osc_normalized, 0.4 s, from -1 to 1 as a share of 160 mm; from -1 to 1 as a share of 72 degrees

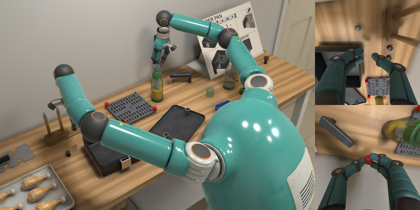R 597 -290 141, 9 1 -100, 7 100 1, 9, tips 0 -13 145, 12 13 146, -12 13 147. L 630 244 120, 0 1 -100, 91 -42 -1, 18, tips 0 18 146, 12 -17 146, -12 -17 146. Base. Camera -287 896 1068, 47 -62 -63, -80 -60 -2

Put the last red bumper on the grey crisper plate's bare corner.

[0.275, 0.578, 0.004, 0.004, 0.005, -0.219, 1.00, 0.000, 0.000, 0.000, 0.000, 0.000, 0.000, 0.000, 0.000, 0.000, 0.000, 0.000, 0.000, 0.000, 0.000, 0.000, 0.72, 0.000, 0.000, 0.000, 0.000, 0.000, 0.000, 0.000, 0.000, 0.000, 0.000, 0.000, 0.000]
